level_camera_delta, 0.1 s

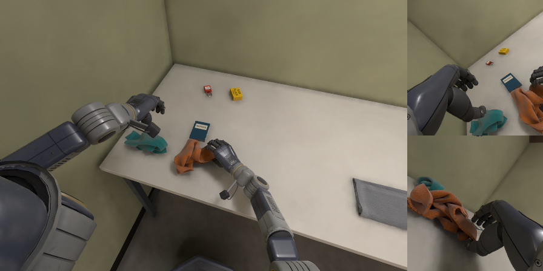R 30 704 450, -44 67 60, -40 -74 54, 40, tips 15 19 124, 21 74 126, 4 75 125, -12 75 121, -28 77 110. L -147 466 425, 10 95 29, -30 31 -90, 49, tips 14 -15 124, 21 -79 126, 4 -79 125, -13 -79 122, -27 -82 109. Base. Head 18 52. Camera 738, 0 79 61, 100 0 0

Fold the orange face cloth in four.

R497501502500500500499t500500500i500499500m500501500r500500500l500500500 L500500500500500500501t500500500i500501500m500501500r500500500l500500500 B500500500
